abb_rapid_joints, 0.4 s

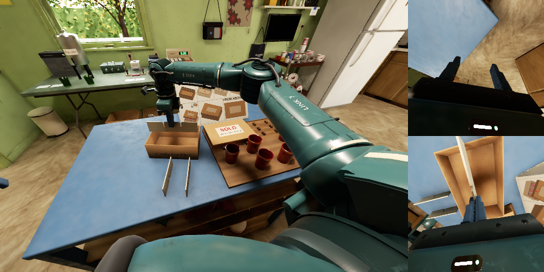R joints 100 19 -100 61 -79 88 -20, 586 -130 144, 0 0 -100, 87 -49 0, 2. L joints 102 72 -87 115 -91 90 -123, 445 327 198, 27 0 -96, -24 97 -7, 68. Torso joints 337. Base. Head -27 40. Camera 105 -39 474, 68 -35 -65, -45 -89 0
T_ROB_R: MoveAbsJ [99.7,19.1,-100.4,61.1,-78.6,88.0,-19.8], vmax, fine, tool0;
T_ROB_R: g_MoveTo 1.8;
T_ROB_L: MoveAbsJ [102.1,71.8,-87.4,114.6,-91.1,89.7,-122.6], vmax, fine, tool0;
T_ROB_L: g_MoveTo 68.4;
Set_torso [336.5];
Set_base [0.0,0.0,0.0];
Set_head [-27.0,40.2];

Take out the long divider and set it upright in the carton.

T_ROB_R: MoveAbsJ [98.1,20.9,-100.0,62.6,-79.2,84.6,-19.6], vmax, fine, tool0;
T_ROB_R: g_MoveTo 0.2;
T_ROB_L: MoveAbsJ [102.1,71.8,-87.4,114.5,-91.1,89.7,-122.5], vmax, fine, tool0;
